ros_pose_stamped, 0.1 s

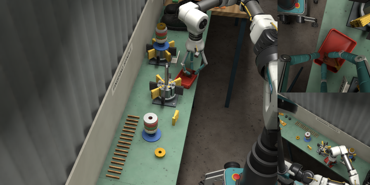R 349 -313 47, 0 0 -100, 91 -42 0, 24, tips 0 -17 199, 17 10 199, -16 10 199. Camera 435 956 1195, 10 -69 -71, -99 -10 -4
pose: {position: {x: 0.3488, y: -0.3132, z: 0.0467}, orientation: {x: 0.843, y: 0.538, z: 0.000, w: 0.000}}
gripper: {position: 0.0244}
thumb: {thumb_x: 0.0000, thumb_y: -0.0175, thumb_z: 0.1988}
index: {index_x: 0.0165, index_y: 0.0099, index_z: 0.1991}
middle: {middle_x: -0.0162, middle_y: 0.0100, middle_z: 0.1991}

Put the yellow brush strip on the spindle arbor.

pose: {position: {x: 0.3499, y: -0.3112, z: 0.0759}, orientation: {x: 0.841, y: 0.540, z: 0.000, w: 0.000}}
gripper: {position: 0.0334}
thumb: {thumb_x: 0.0000, thumb_y: -0.0222, thumb_z: 0.1992}
index: {index_x: 0.0194, index_y: 0.0114, index_z: 0.1990}
middle: {middle_x: -0.0204, middle_y: 0.0121, middle_z: 0.1992}
